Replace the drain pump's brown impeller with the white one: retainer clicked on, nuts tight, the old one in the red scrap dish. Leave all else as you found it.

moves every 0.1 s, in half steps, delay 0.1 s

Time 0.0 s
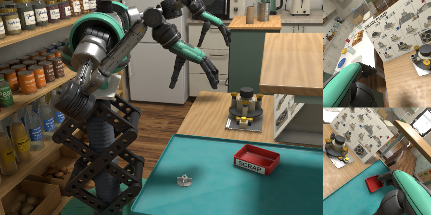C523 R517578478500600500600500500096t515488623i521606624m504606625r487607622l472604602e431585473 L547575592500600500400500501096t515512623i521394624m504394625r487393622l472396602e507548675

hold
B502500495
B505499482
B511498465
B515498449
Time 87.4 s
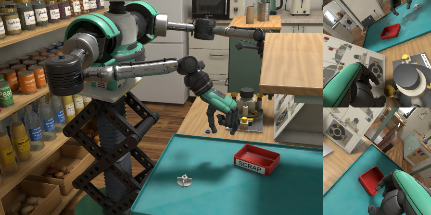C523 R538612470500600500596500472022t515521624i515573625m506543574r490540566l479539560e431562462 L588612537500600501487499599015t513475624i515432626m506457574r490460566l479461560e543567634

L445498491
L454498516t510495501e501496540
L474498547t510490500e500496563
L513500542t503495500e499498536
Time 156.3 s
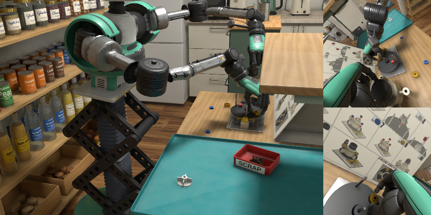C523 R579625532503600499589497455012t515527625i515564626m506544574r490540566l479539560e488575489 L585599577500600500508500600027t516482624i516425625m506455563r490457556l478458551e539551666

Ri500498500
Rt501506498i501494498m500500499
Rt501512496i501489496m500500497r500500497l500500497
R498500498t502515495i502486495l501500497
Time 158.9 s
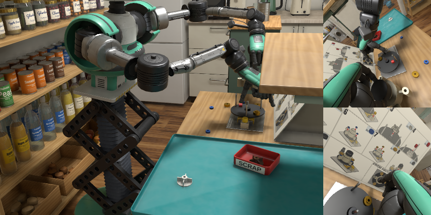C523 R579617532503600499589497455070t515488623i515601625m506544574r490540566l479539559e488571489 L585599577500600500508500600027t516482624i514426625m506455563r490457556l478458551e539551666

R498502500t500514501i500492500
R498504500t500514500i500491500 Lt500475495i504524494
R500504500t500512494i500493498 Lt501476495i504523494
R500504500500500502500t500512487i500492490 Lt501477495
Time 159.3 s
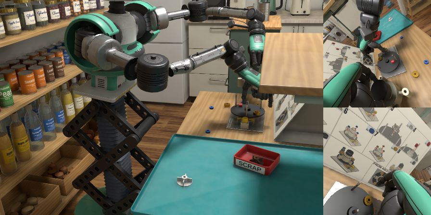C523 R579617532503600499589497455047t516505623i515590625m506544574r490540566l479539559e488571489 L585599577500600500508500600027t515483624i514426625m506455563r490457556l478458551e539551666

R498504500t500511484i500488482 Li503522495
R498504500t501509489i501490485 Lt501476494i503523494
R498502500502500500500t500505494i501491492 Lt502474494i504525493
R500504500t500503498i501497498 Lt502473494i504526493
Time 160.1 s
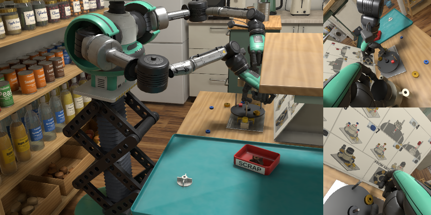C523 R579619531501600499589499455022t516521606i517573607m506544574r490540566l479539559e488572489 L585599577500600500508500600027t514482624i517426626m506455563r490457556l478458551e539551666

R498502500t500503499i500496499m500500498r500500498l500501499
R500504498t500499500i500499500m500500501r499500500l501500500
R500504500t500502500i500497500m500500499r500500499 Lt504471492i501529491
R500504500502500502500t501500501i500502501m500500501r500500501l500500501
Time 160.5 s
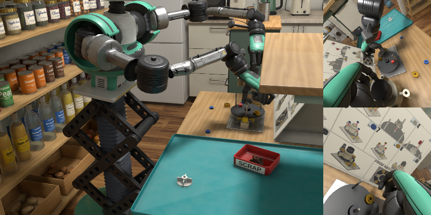C523 R578620531501600499589499455021t516521606i517571607m506544574r490540565l479539559e488572489 L585599577500600500508500600027t514482624i517425625m506455563r490457556l478458551e538551666

R498502500 Lt504472493i502528492
R498502500t500499500 Lt503473494i503526493
Lt502475494i503524494
Lt501477495i503522495
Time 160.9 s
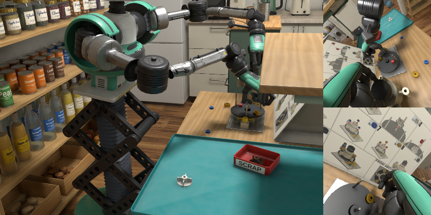C523 R578621531500600500589500455022t517521606i517572608m506544574r490540566l478539560e488573489 L585599577500600500508500600027t516483624i514426625m506455563r490457556l478458551e539551666

R500500500 Lt501479495i504521495
Lt501480496i503520496
hold
Lt501475494i503525493
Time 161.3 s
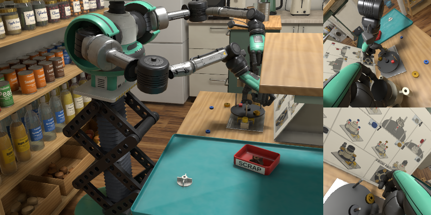C523 R578621531500600500589500455022t516521606i517572608m506544574r490540566l478539560e488573489 L585599577500600500508500600027t516483624i515425625m506455563r490457556l478458551e539551666

R500510500498500498500 Lt501474494i504526493
R502530496 Li504525493
R502540496498500498500 Li503526493
R502536498498500498500 Lt502473493i503527492
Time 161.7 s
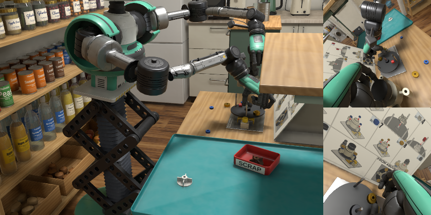C523 R579626531501600499589499455022t516521606i517572608m506544574r490540566l478539560e488575490 L585599577500600500508500600027t515482624i515425625m506455563r490457556l478458551e538551666

R500524500 Lt502471493i503528492
R498516500 Lt502472493i504527492
hold
R500502500 Lt502473493i504526493
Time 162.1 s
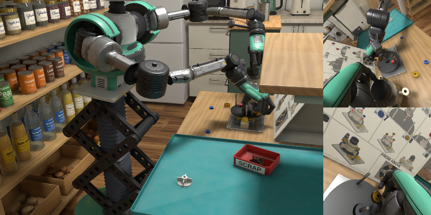C523 R579630531502600499589498455022t516521606i517572608m506544574r490540566l478539560e487577490 L585599577500600500508500600027t515483624i515426625m506455563r490457556l478458551e539551666

hold
hold
Ri500499500
Rt501506500i500494500
Rt501512500i501488500
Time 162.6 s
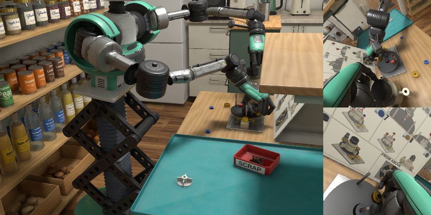C523 R579630531502600499589498455021t516521606i517572608m506544574r490540566l478539560e487577490 L585599577500600500508500600027t515482624i515426625m506455563r490457556l478458551e539551666

Ri501489500
Rt501507500i501495500
Rt500496499i500498498
Rt500497498i501496497m500500498r500500498l501500498
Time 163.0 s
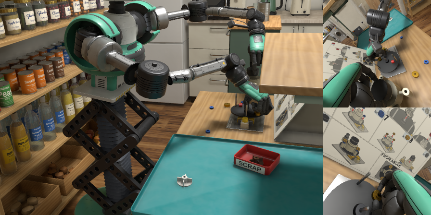C523 R579630531502600499589498455010t517529607i518564609m506544574r490540566l478539560e487577490 L585599577500600500508500600027t515482624i515426625m506455563r490457556l478458551e538551666

Rt500501498i501494497m500500497r500500497
Ri501496498m500500497r500500497l501500497
R498494500t501506499i501495499m500500497r500500497
R498486500t500505498i501493498m500500497r500500497l501500497
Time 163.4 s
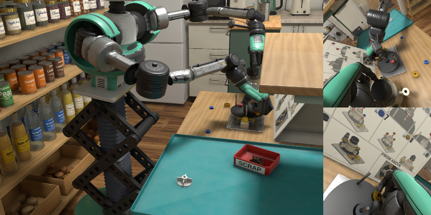C523 R579630531502600499589498455010t517528606i518563607m506544571r490540563l479539557e487577490 L585599577500600500508500600027t515482624i515426625m506455563r490457556l478458551e539551666

R500480500t500505498m500500497r500500497
R500478500i501492497m500500497r500500497l500500498
R500476500m500500497r500500497l500500498
R500474500e502482496
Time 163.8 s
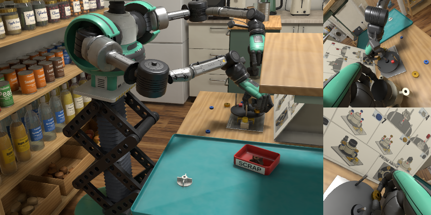C523 R579626531502600499589498455010t518529607i518563609m506544567r490540559l479539554e487575489 L585599577500600500508500600027t515482624i515426625m506455563r490457556l478458551e539551666

R500478500m500500497r500501498l500501498
hold
hold
R498496500m500501499r499501499l500501499
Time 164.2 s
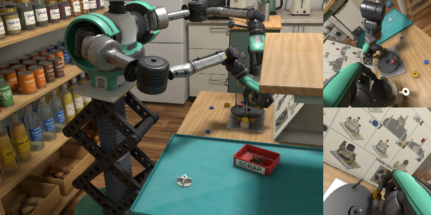C523 R579623531502600499589498455010t518529607i518563609m506544564r491541557l479540552e488573489 L585599577500600500508500600027t515482624i515426625m506455563r490457556l478458551e539551666

R498482502
R500464502
R500450500500496500500r500502499l500501500
R494446497500490500500
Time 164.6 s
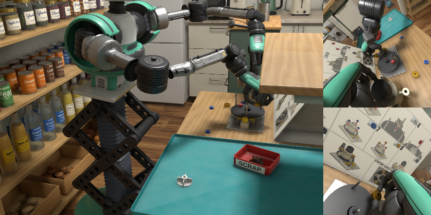C523 R579618531502600499589498455010t518529607i518563609m506545563r490542556l478541551e488571489 L585599577500600500508500600027t515482624i515426625m506455563r490457556l478458551e539551666

R475456477500480500500
R451468456502474500500
R431488437500472502500e418492427
R424504430500474502500e406494430
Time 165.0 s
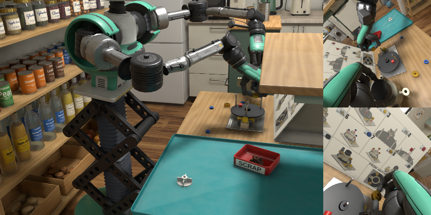C523 R573610525502600499595498468010t518529607i518563609m506545563r490543556l478542551e478569478 L585599577500600500508500600027t515482624i515426625m506455563r490457556l478458551e539551666

R428516434500472502500e405498440
R435522441502468502500e409498452
R433528439502466502500
R428532432500466502500
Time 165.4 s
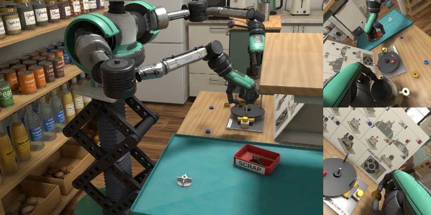C523 R558613512501600499599499489010t518529607i518563609m506545563r490543556l478542551e458568467 L585599577500600500508500600027t515482624i515426625m506455563r490457556l478458551e538551666

R422536430500466502500
R422534430500466502500
R426532432502466502500
R431532439502466502500
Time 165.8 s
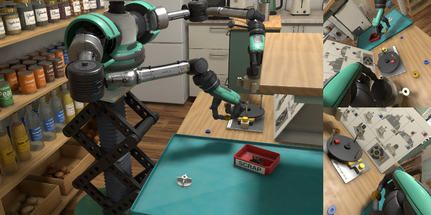C523 R543621497501600499599499514010t518529607i518563609m506545563r490543556l478542551e437566462 L585599577500600500508500600027t515482624i515426625m506455563r490457556l478458551e538551666

R440536446500470502500
R453542456500474500500
R469552472500476500500
R486558486500480502500
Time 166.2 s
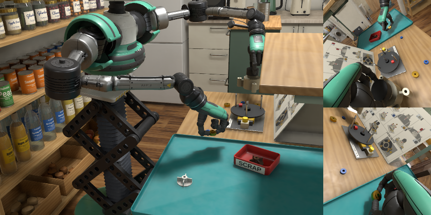C523 R531629487501600500594499533010t518529607i518563609m506545563r490543556l478542551e427565462 L585599577500600500508500600027t515482624i515426625m506455563r490457556l478458551e538551666

R496550498500488502500
R500532500
R498514500500498500500
hold
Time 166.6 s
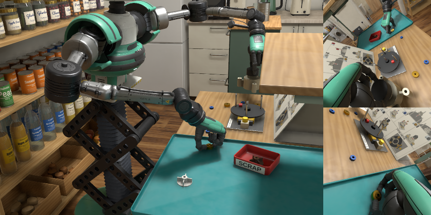C523 R531637486500600500591500540010t518529607i518563608m506545563r490543556l478542551e429567463 L585599577500600500508500600027t515482624i515426625m506455563r490457556l478458551e539551666

hold
hold
R500502500500502500500t499503498i501493497
R500502500500504500500t500501499i501498499
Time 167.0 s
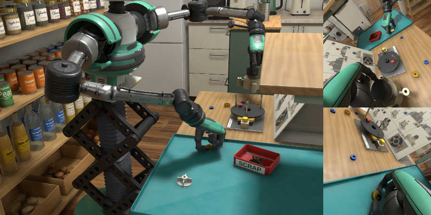C523 R531637486500600500591500540010t518529607i518563608m506545563r490543556l478542551e429567463 L585599577500600500508500600027t515482624i515426625m506455563r490457556l478458551e539551666

Rt500499500i500501500
Rt500498500
Ri499502500
Rt499497500i499503501
R502498502504498502500t499496500i499505501
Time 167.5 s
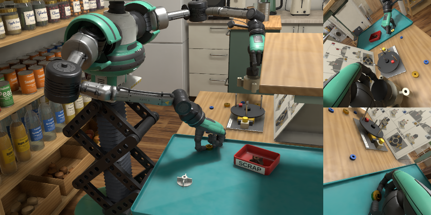C523 R530638486500600500592500539013t518526607i518564608m506545563r490543556l478542551e429567463 L585599577500600500508500600027t515482624i515426625m506455563r490457556l478458551e539551666

R504496502507496505500t499496500i499506501
R504498502517498508500t500499500
R500498500527500511500t501501500
R498500498533500512500t500502500m500499505r500499502l500500502
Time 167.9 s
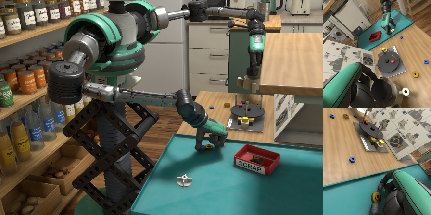C523 R531637487494599511591501540019t517523607i517570609m506545563r490543556l478542551e431568463 L585599577500600500508500600027t515482624i515426625m506455563r490457556l478458551e538551666

R500500500533500512500i500499500m500499507r500497504l501498505
R502502500523500509500i500499499m500499507r500499505l500498503e520504501
R500502500511500505500m500500504r500500504l500499502
R500502500504500502500m500500502r500500503l500500502
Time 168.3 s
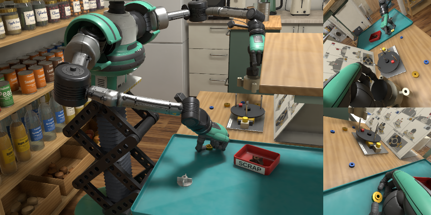C523 R531638487488595528591500541017t517524607i517569608m506543571r490541561l478540555e435569463 L585599577500600500508500600027t515482624i515426625m506455563r490457556l478458551e539551666

hold
Rt500501500r500500502
Rr500500501
Rt500503500i500497500m500500503r500499503l501499503
R500500500500500496500t501505500i501495500
R498500498i501495500
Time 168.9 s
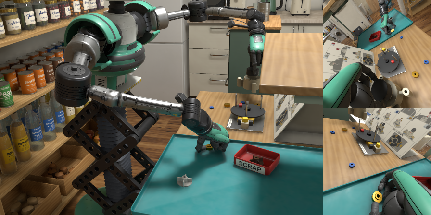C523 R531638487487595528591500541015t517525607i517567608m506543573r490540565l479539558e435569463 L585599577500600500508500600027t515482624i515426625m506455563r490457556l478458551e539551666

R498500498502502496500t500504500i501495500
Ri500499500
Rt499500499i500498499
Rt499502498i500496498m500500497r500501498l500500498
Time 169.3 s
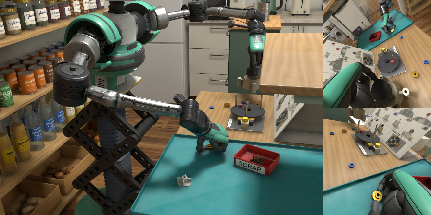C523 R530637487490595529592498540011t518528607i518564608m506543574r490540566l479539560e434569463 L585599577500600500508500600027t515482624i515426625m506455563r490457556l478458551e538551666

Rt500504498i501494497r500500497
R500500500498500500500m500500497r500500497l501500497
R500492500487500494500i501495498m500500497r500500497
R500484500475500489500t500502499i501496499m500500497r500500497l501501498
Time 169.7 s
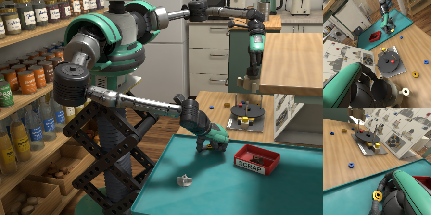C523 R530638487490595528592498540010t518529606i518563608m506543571r490540563l479539557e433569463 L585599577500600500508500600027t515482624i515426625m506455563r490457556l478458551e539551666

R500484500468500486500m500500497r500500497l500500498
R498488502464500485500m500500497r500501498l500501498
R498492502464500485500i500496498m500501498
R500494500464500483500
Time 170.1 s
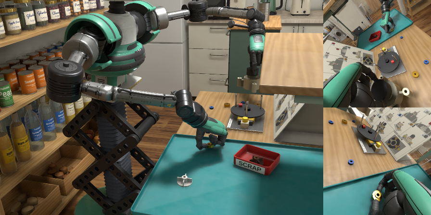C523 R531635486500600505591498540010t518529606i518564608m506543567r490541560l479540554e428566462 L585599577500600500508500600027t515482624i515426625m506455563r490457556l478458551e539551666

R500494500464500483500
R498496502462500485500
R498498502462500485500
R498498502462500485500
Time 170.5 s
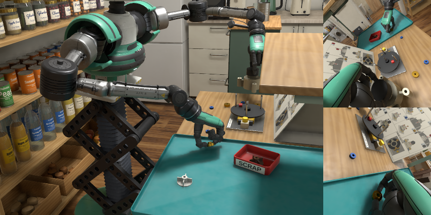C523 R531634485511597479591498541010t518529606i518564608m506544566r490541560l479540554e425565463 L585599577500600500508500600027t515482624i515426625m506455563r490457556l478458551e539551666

R500498502462500483500
R500498502462500483500
R500498502462500483500
R500498500462500485500
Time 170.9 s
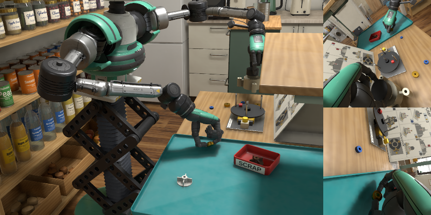C523 R531634485522586455591498542010t518529606i518563608m506544566r490541560l479540554e425566463 L585599577500600500508500600027t515482624i515426625m506455563r490457556l478458551e539551666

R500500500462500485500
R500500500462500483500t499501499
R500500502462500483500
R498502502462500485500
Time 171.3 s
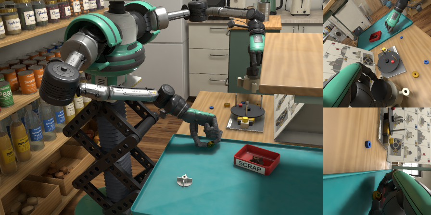C523 R532633484532569434591498542010t518529606i518563608m506544566r490541560l479540554e427570463 L585599577500600500508500600027t515482624i515426625m506455563r490457556l478458551e539551666

R500506502464500485500
R500512502466500486500t500502499
R500508502477498491500
Lt503473493
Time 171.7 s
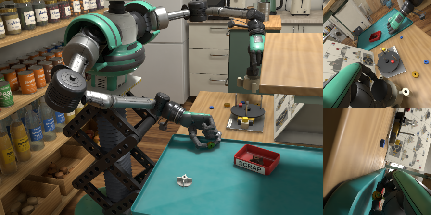C523 R532634484538547420591499542010t518529606i518563608m506544566r490541560l479540554e430576464 L585599577500600500508500600027t515482624i515426625m506455563r490457556l478458551e539551666

hold
hold
hold
R500502500
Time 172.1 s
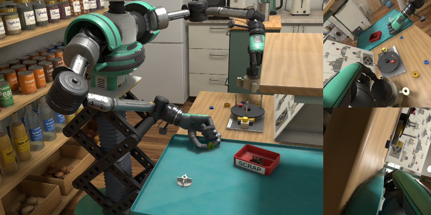C523 R532634484539545420590499543010t518529607i518564608m506544566r490541560l479540554e430576464 L585599577500600500508500600027t516482624i515425625m506455563r490457556l478458551e538551666

R500504500
hold
hold
Ri501495498r499501499
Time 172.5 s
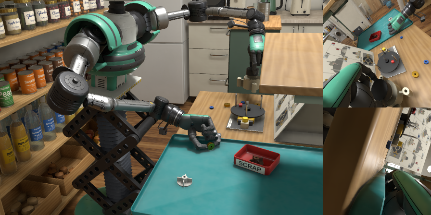C523 R532634484539545420590499543010t518529606i518564608m506544566r490541560l479540554e430576464 L585599577500600500508500600027t516482624i515425625m506455563r490457556l478458551e538551666

Rt500501499i501496498
Ri501496499
Rt500501500i500499500r501500500
R498500498500498500500t500499500i500501500
